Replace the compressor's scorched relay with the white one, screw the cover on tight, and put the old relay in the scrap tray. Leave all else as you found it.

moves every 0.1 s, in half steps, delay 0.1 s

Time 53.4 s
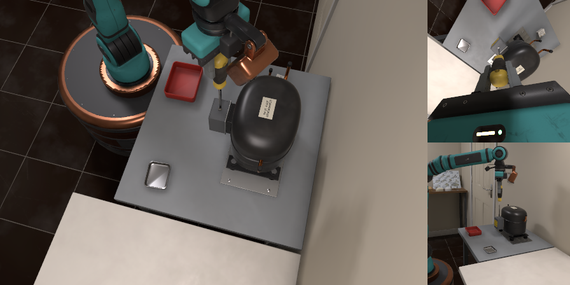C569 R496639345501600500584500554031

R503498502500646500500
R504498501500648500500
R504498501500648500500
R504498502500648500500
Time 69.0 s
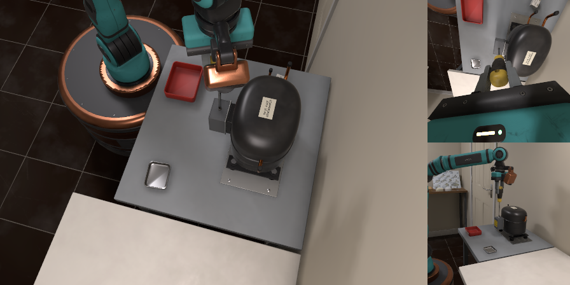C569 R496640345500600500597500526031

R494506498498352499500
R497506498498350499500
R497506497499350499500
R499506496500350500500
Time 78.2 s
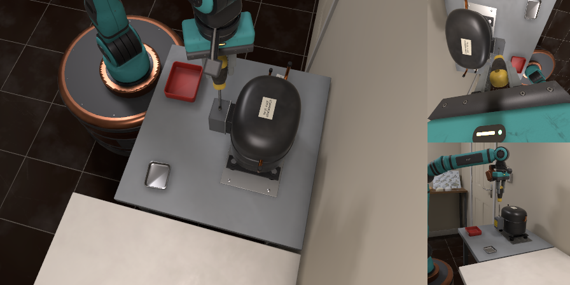C569 R496638343500600501401500485031

R464430483512560500500
R445436470520594498500
R431440460526620493500
R427444454529632489500
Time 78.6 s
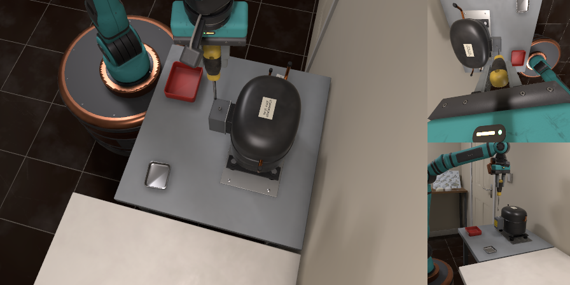C569 R492628341501600506401501511031

R433450447527636484500
R440462438523638479500
R463492422519636475500
R489528407514630472500
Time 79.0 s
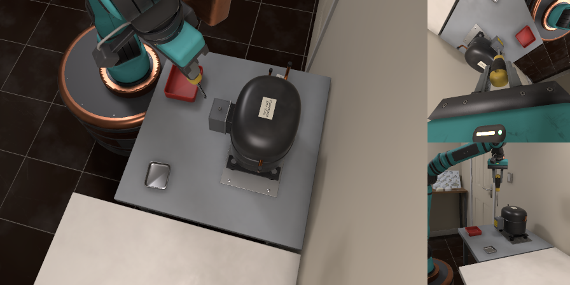C569 R481620331520597514441500581031

R520568398509610473500
R544598397503586475500
R561616404500560480500
R571626411497542484500
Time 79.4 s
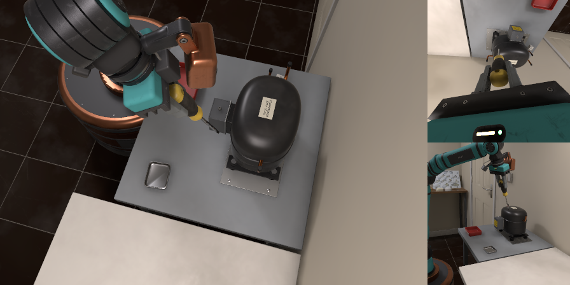C569 R482628317537593504492499600031

R577628419498530488500
R581632423497524490500
R583632425497520490500
R583630426497518490500
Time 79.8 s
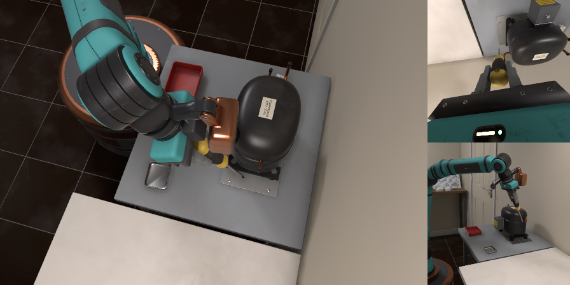C569 R494648303544590495513499599031

R576626433496516490500
R568618440497514493500
R549604461
R528582481
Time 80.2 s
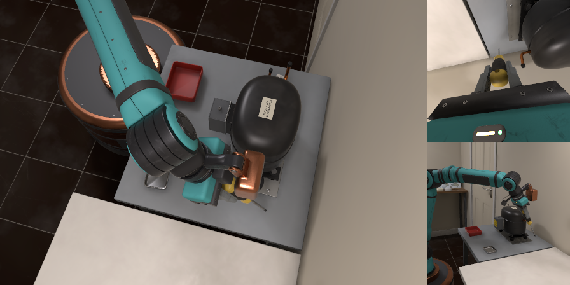C569 R507671290548587489524499597031

R512552497
R503524503498500499500
hold
hold
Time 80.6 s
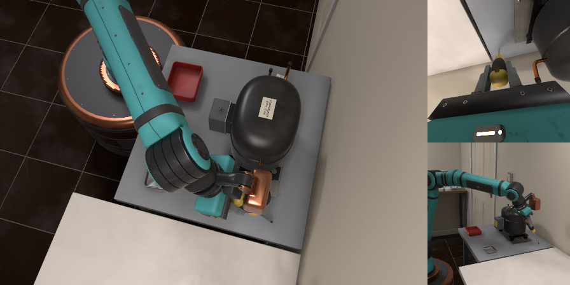C569 R509680288548587488525499597031

hold
hold
R481512507502500516508
R460528513507500533500
R437550519514500552500
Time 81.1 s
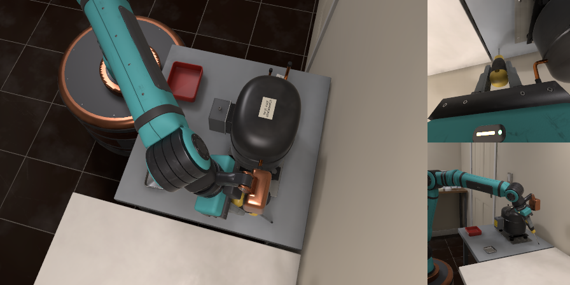C569 R509680288548587488525500597031

R425568522516500562500
R425582522516500562500
R431586520515500556500
R441584518511500543500
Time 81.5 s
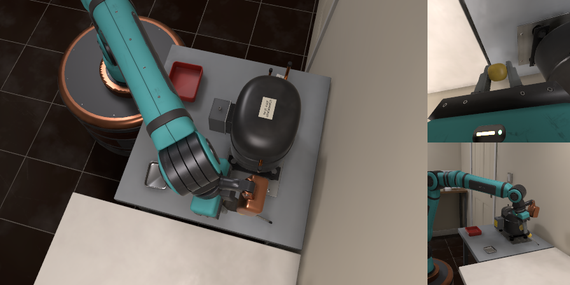C569 R499690291521598495525500597032

R452582515508500531500
R464580512
R473578509
R480570509
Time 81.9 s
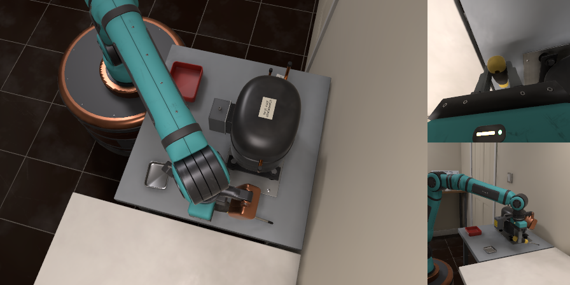C569 R490705293502600500525500597032

R483558506501500502514
R489538505
hold
hold
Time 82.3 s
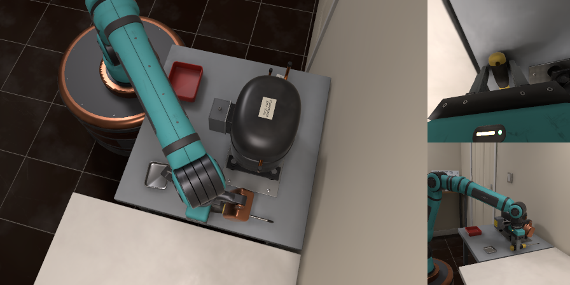C569 R487714294501600501525499597046

R499498504
hold
hold
hold
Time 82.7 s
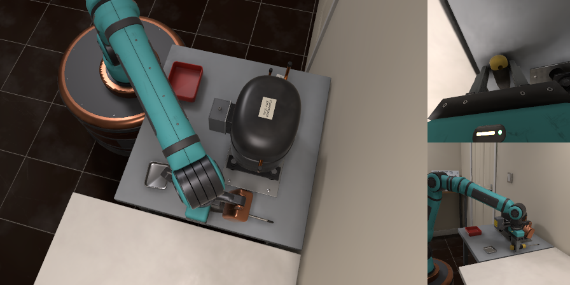C569 R487715294500600501525499597046

R501472502
R499442502
R497400505
R491372513
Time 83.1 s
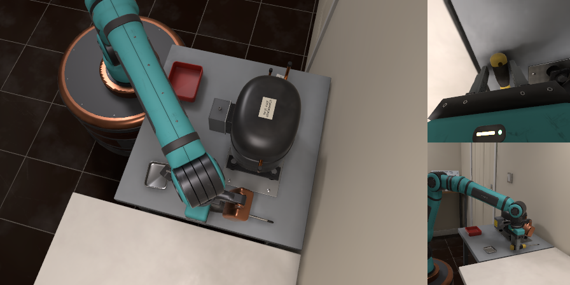C569 R487710294500600500525499597046

R472366536497506497500
R456372567496514493495
R454384601494526487500
R469396623493536481500
